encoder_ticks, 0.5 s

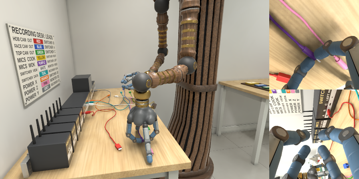R joints -67 -37 9 108 -101 -28 -21, 439 -2 176, 85 50 -16, -46 56 -69, 31, tips 0 -25 179, 25 0 179, 0 25 179, -25 0 179. L joints -6 -4 44 94 3 -91 -37, 413 526 15, 1 0 -100, -100 -2 -1, 6, tips 0 13 163, 129 0 170, 0 -13 162, -130 0 171. Torso joints 599. Base. Camera 535 1170 436, -14 -96 -25, -99 15 -3
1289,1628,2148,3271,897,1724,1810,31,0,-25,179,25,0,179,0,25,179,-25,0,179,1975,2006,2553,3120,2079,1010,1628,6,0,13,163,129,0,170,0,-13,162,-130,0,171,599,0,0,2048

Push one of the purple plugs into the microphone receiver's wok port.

1289,1628,2148,3271,897,1724,1810,31,0,-25,179,25,0,179,0,25,178,-25,0,179,1978,2004,2551,3165,2081,966,1629,0,0,10,160,118,0,177,0,-6,158,-123,0,174,599,0,0,2048
